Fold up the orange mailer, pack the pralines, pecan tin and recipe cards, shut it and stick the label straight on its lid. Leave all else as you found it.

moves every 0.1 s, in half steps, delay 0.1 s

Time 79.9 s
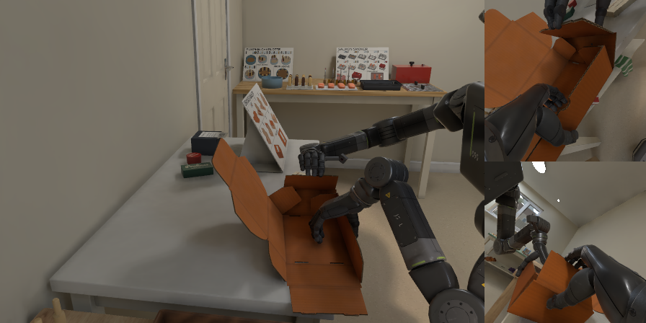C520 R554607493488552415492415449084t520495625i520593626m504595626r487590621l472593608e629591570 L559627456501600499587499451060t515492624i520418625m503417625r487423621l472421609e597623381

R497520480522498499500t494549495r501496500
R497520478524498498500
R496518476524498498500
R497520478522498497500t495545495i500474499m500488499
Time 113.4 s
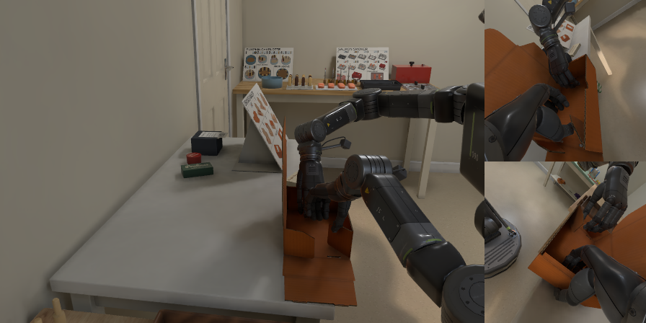C520 R553627493500600505492505400047t515516624i521578625m504578625r488578621l473581610e608567566 L554614453493599512534514407034t515477624i521428625m504427625r487427622l472425609e581592351

hold
L494482487497502507500t502501500
L486460474494504515500t501501500
L483440466t501501500
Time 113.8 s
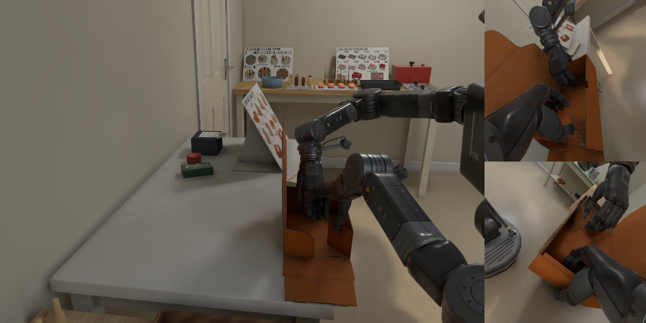C520 R553627493500600505492505400047t515516624i521577626m504578626r488578621l473581610e608567566 L553611451489599511532514406036t516478624i521428625m504427625r487427622l472425609e581589350

L487434468497500507500t500501500
L492452477t499501500
Lt499500500
L500496498
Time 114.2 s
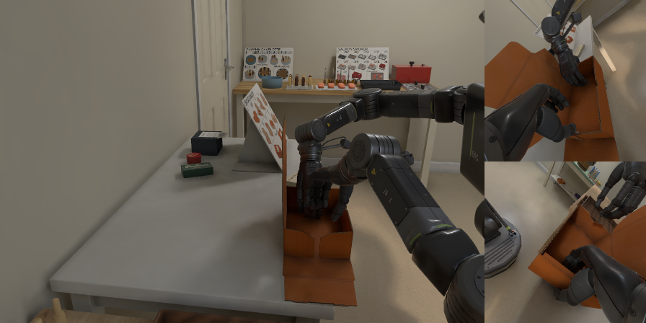C520 R553627493500600505492505400047t515516624i521577626m504578626r488578621l473581610e608567566 L551601446486598510532514406036t516479624i521428625m504427625r487427622l472425609e580584347

hold
Rm500499500
hold
Ri499506500
Le504526514
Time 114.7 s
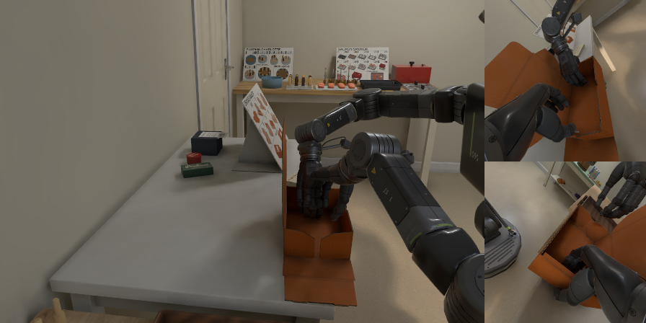C520 R553627493500600505492505400047t515516624i521577626m504578626r488578621l473581610e608567566 L551601446486599509532514406036t515479624i521428625m504427625r487427622l472425609e580584347

Le508548525
Le511564535
Le512562539
Le513562545
